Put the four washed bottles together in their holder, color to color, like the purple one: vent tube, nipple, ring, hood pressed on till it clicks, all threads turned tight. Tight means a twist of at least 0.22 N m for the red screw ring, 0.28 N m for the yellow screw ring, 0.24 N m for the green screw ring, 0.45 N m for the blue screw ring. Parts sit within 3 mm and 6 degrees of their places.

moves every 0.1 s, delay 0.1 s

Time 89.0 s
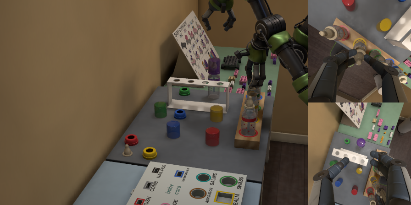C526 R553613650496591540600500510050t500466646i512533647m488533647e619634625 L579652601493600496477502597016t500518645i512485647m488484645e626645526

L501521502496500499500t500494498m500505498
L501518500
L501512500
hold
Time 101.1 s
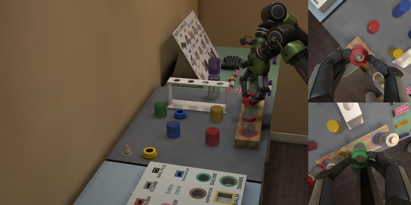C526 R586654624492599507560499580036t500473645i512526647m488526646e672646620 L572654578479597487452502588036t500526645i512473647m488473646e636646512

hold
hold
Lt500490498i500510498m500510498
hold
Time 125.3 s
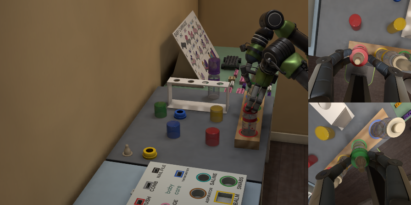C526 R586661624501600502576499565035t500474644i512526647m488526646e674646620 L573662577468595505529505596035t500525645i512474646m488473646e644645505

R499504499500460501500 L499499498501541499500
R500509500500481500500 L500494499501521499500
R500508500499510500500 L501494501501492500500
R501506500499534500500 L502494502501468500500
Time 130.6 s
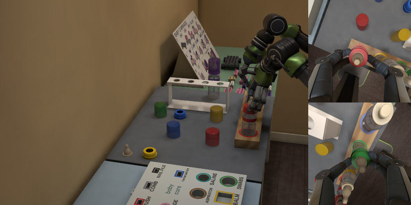C526 R585663624503600503598496519034t500476643i512527646m488528646e677645621 L573662578467594497504504600035t500524644i512473646m488471644e643645505

R499493500500484502500 L501514497501550499500
R499495499500466501500 L501514497501548499500
R499497499500451501500 L500514498501535499500
R498499499500445501500 L500514499501521498500
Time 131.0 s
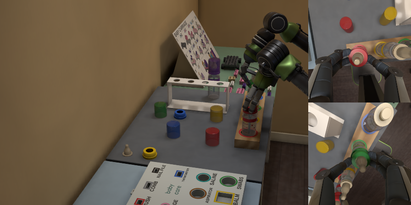C526 R586661624502600503595497532034t500476643i512527646m488527647e676646620 L574662578470594513552505585035t500524644i512472646m488471644e643645508

R498499500499443501500 L500514499
R498500500500445501500
R498504500499460501500
R499509499
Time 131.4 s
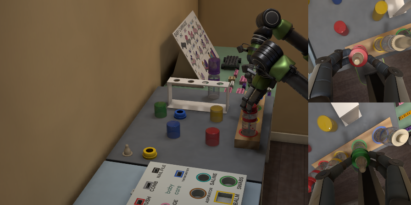C526 R586661624500600503559497581034t500476643i512527646m488527647e670646621 L574662577472594517565505576035t500524644i512472646m488471644e642646510

R499515499499492500500
R499517499500500500500
R499516500500513500500
R499516501499527500500
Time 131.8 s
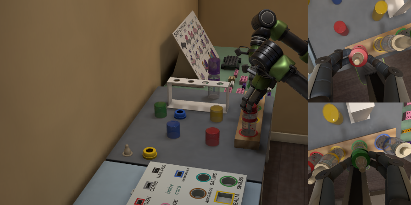C526 R586662624498600504542497591034t500476643i512527646m488527646e668646621 L574662577472594518565505576035t500524644i512472646m488471644e641646510

R499515501498538499500
R499515501497543500500
R500515501497545500500
R500515501497546500500
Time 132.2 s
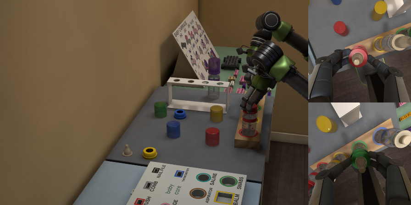C526 R585663624500600505569496572035t500476643i512527646m488528646e672646620 L574662577472594518566505575035t500524643i512472646m488471644e641646510

R500514500497546501500
R499514501498544501500
R499514501498532502500
R499514500
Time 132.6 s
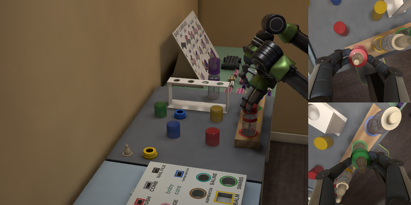C526 R585663624502600504595497532035t500476643i512527646m488528646e676645620 L574663577472594518566506575035t500523643i512472646m488471645e641646510

hold
hold
hold
R498510500499503501500 L500508500
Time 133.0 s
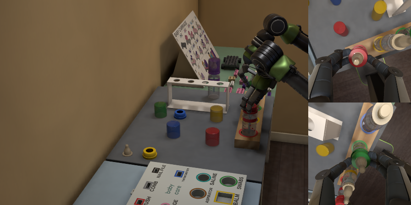C526 R585663624502600503598497519035t500476643i512527646m488528646e677645621 L574662577472594518567506574035t500523643i512472646m488471645e641646510

R498505500 L500502501
R498503500 L500497501
R498501500 L500494501501498498500
R499501500 L500494501502483499500
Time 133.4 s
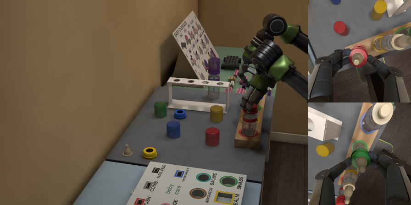C526 R585663624503600503598496518034t500476643i512527646m488528646e677646621 L574662577473595517566505575034t500523643i512473646m488471645e641646511

L500495502502465500500
L501497503502451500500
L501499504502446501500
L500499504502444501500
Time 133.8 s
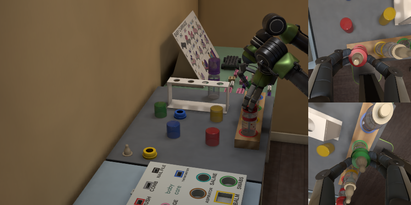C526 R585662624503600502599496517034t500476643i512527646m488528646e677646621 L573661577470595509541505591034t500523643i512473646m488471646e643646508

L499500504502444501500
L499500503502443501500
L498501503502446501500
L499504502502460501500
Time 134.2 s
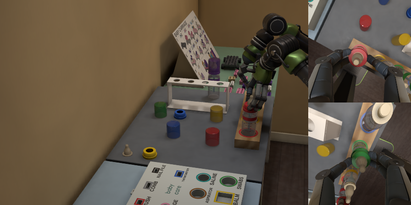C526 R585662624503600502599497517034t500476643i512527646m488528646e677645621 L573661578470595489480505598034t500523643i512473646m488471646e641645506

L499509502
L500515501
L500518500500500501500
L501518499500514500500
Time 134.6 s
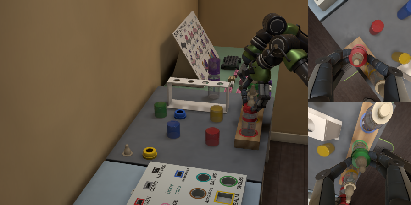C526 R585662624503600502599497517034t500476643i512527646m488528646e677645621 L573662578475595480447504585034t500523643i512473646m488471646e638646509

L501517499500528500500
L501516497501540500500
L501516497501545500500
L502516497501547499500
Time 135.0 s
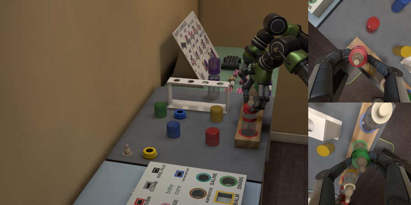C526 R585662624503600502599497517034t500476643i512527646m488528646e677645621 L573662578470594485467505594035t500524643i512472646m488471644e640645506

L502515497501548499500
L502515497501549499500
L502515497501550499500
L501515497501550499500
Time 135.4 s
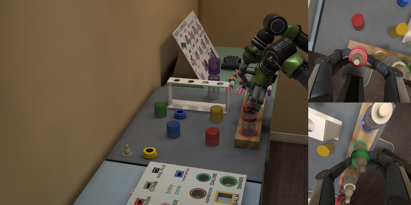C526 R585662624503600502599497517034t500476643i512527646m488528646e677645621 L573663578467594501516505599035t500524643i512472646m488471644e644645505

L500515497501548499500
L500515497501535498500
L500515499501521498500
hold
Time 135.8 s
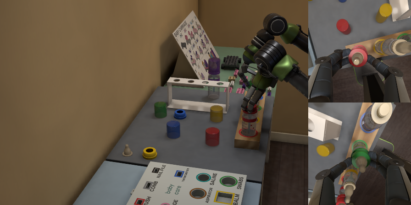C526 R585662624502600502599497517034t500476643i512527646m488528646e677645621 L574663578471594516560506580035t500523643i512472646m488471644e642646509

L500515500
hold
hold
R498500501t500516495i500485496m500485496 L500506500t500484494i500515496m500515497
